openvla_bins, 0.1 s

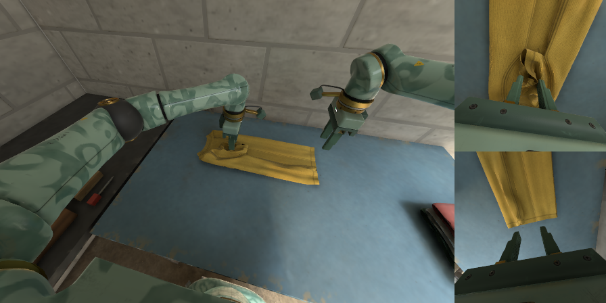R 305 -34 490, -1 65 76, 26 -73 63, 41. L 21 -32 594, 0 66 76, -24 73 -64, 30. Base. Camera 1298, 0 -65 -76

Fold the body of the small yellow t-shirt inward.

128 128 128 128 128 128 94 128 131 131 128 128 128 69 128 128 128
